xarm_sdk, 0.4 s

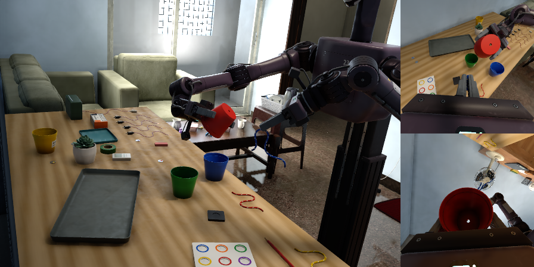R 616 -12 266, -11 99 11, -89 -4 -46, 78. L 571 136 290, 50 -58 -64, -75 -66 0, 4. Base. Camera 1270 894 607, -51 -79 -33, -85 51 9
right.set_servo_cartesian([616.4, -11.5, 265.8, -76.1, 61.8, 18.4])
right.set_gripper_position(606)
left.set_servo_cartesian([571.3, 135.7, 289.8, -179.9, -50.0, -49.1])
left.set_gripper_position(28)
base.move(0.0, 0.0, 0.0)

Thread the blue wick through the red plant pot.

right.set_servo_cartesian([616.6, -11.5, 265.8, -76.1, 61.8, 18.4])
right.set_gripper_position(583)
left.set_servo_cartesian([550.7, 85.3, 375.1, -180.1, -49.9, -49.7])
base.move(0.0, 0.1, 0.0)
